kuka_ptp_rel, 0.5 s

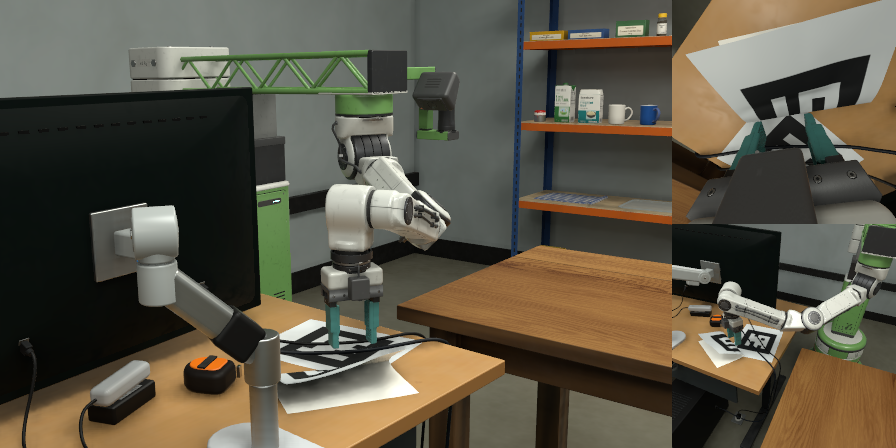R joints 29 72 51 55 -51 -108 -39, 702 -514 803, 0 0 -100, -53 -85 0, 56. Torso joints 240. Camera 1476 -1463 1250, -63 75 -20, 76 64 -2

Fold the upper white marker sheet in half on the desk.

PTP_REL {A1 -0.22, A2 -3.65, A3 0.69, A4 -0.08, A5 2.03, A6 3.23, A7 -0.36}
GRIP(94.0)
